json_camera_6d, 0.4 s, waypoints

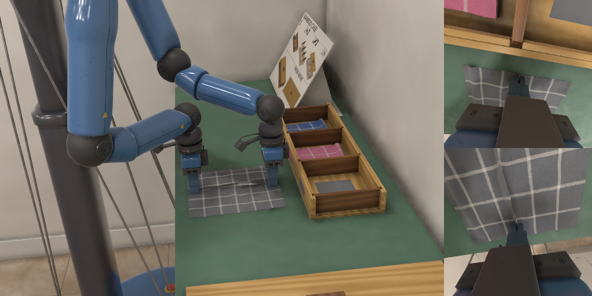R -77 113 1511, 7 88 48, 7 47 -88, 2. L 142 93 1516, 7 88 48, 6 47 -88, 2. Base. Camera 825, -7 -88 -47
{"right": {"position": [-0.077, 0.113, 1.511], "rotation": [0.995, -0.092, 0.026, 0.067, 0.473, -0.879], "gripper": 0.002}, "left": {"position": [0.142, 0.093, 1.516], "rotation": [0.996, -0.091, 0.021, 0.062, 0.473, -0.879], "gripper": 0.002}, "base": [0.000, 0.000, 0.000]}

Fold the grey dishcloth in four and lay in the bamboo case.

{"right": {"position": [-0.077, 0.110, 1.509], "rotation": [0.995, -0.092, 0.027, 0.068, 0.473, -0.878], "gripper": 0.000}, "left": {"position": [0.142, 0.091, 1.515], "rotation": [0.996, -0.089, 0.022, 0.062, 0.473, -0.879], "gripper": 0.000}, "base": [0.000, 0.000, 0.000]}
